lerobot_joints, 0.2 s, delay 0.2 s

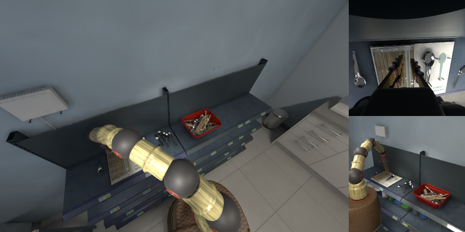R joints -49 51 22 54 -12 56 40, 560 536 70, 10 -15 -98, 28 -94 18, 21. Torso joints 447. Base. Camera 56 186 956, 65 -14 -75, -20 -98 1
{"j1.pos": -49.0, "j2.pos": 51.4, "j3.pos": 21.9, "j4.pos": 53.6, "j5.pos": -12.3, "j6.pos": 56.3, "j7.pos": 39.7, "grip.pos": 16, "t1.pos": 447.4, "forward.pos": 0.0, "left.pos": 0.0, "turn_left.pos": 0.0}

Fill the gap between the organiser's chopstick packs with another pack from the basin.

{"j1.pos": -48.6, "j2.pos": 49.5, "j3.pos": 22.1, "j4.pos": 54.9, "j5.pos": -12.3, "j6.pos": 56.5, "j7.pos": 39.2, "grip.pos": 16, "t1.pos": 447.5, "forward.pos": 0.0, "left.pos": -0.2, "turn_left.pos": 0.0}
